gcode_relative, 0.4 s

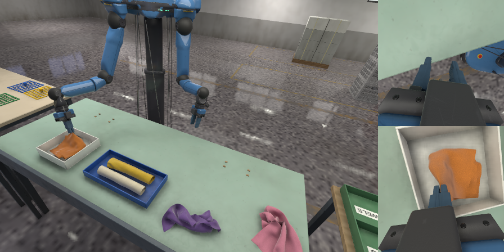R 513 -468 101, 33 23 -91, 83 -53 17, 3. L 443 297 111, 17 -17 -97, -86 -51 -6, 39. Base. Camera 1455 113 824, -81 12 -58, 9 99 8

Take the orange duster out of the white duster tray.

T1 G91 G1 X1.7 Y0.3 Z12.8 A-1.3 B-1.7 C-0.6 S5.8
